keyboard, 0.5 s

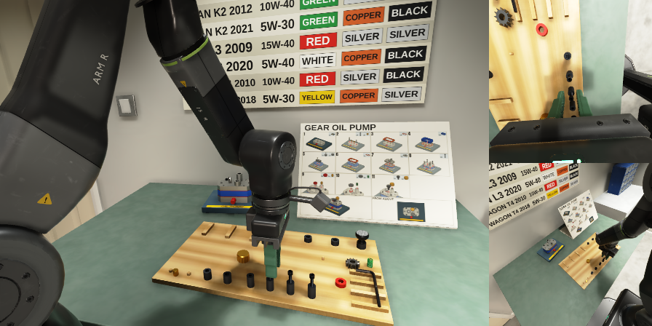R 37 343 465, 0 100 0, -30 0 -95, 23. Base. Camera 410, -1 28 96, 100 5 0

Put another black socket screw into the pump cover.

> r19 x23
